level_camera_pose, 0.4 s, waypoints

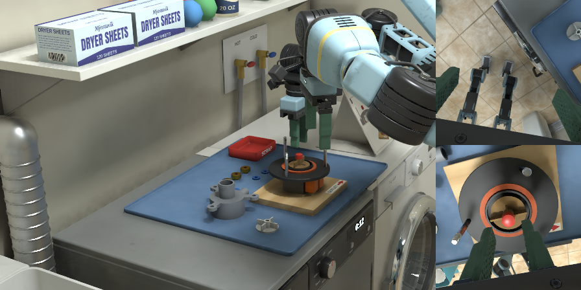R 174 636 1705, -1 100 0, 56 0 83, 32. L 174 488 1344, 0 100 0, -10 0 100, 110. Base. Camera 794, -2 35 94, 100 5 0
R544659676499600500556500583032 L543622586500600500490500600110 B500500500

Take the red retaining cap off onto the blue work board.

R543668676
